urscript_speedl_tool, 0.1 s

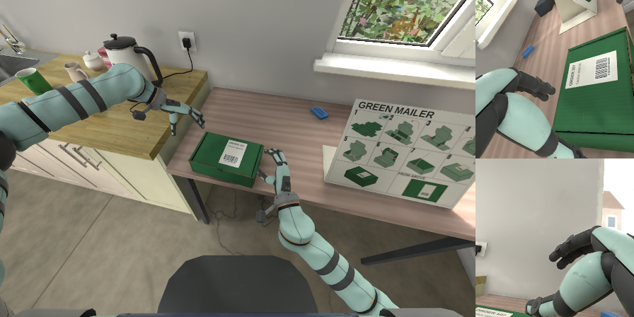R 79 424 303, -49 36 79, 36 -74 56, 51, tips 12 8 105, 18 71 105, 3 72 105. L -165 408 427, 9 99 -8, -94 6 -34, 81, tips 13 10 104, 18 -88 105, 3 -89 105. Base. Head 0 48. Camera 1405, 0 80 60, 100 0 0

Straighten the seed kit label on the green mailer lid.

speedl(in_tool([-0.004, 0.000, -0.004, 0.00, 0.00, 0.00]), a=5) # right
rq_move(2) # right
set_thumb([0.005, -0.048, -0.009]) # right
set_index([0.000, 0.046, -0.004]) # right
set_middle([0.000, 0.050, 0.001]) # right
speedl(in_tool([0.000, 0.000, 0.000, 0.00, 0.00, 0.00]), a=5) # left
rq_move(0) # left
set_thumb([0.000, 0.000, 0.000]) # left
set_index([0.000, 0.000, 0.000]) # left
set_middle([0.000, 0.000, 0.000]) # left
set_base([0.000, 0.000, 0.00])
set_head([0.00, 0.00])
